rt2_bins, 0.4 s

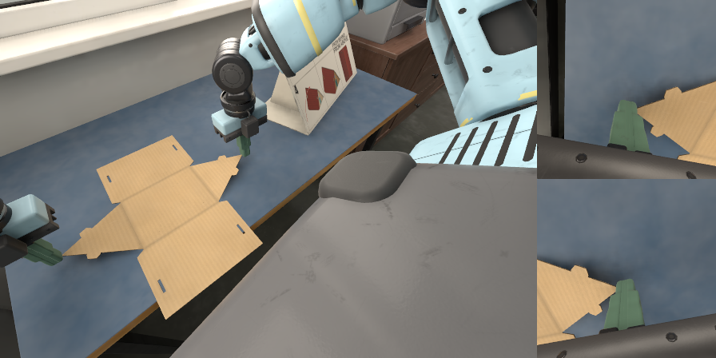R 508 -311 32, 0 -1 -100, -15 -99 1, 0. L 567 103 33, -1 1 -100, -13 -99 -1, 0. Base. Camera 193 -56 428, 42 -46 -79, -74 -67 0

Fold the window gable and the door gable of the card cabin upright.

0 127 123 117 128 128 128 255 129 134 117 129 128 128 253 128 128 128
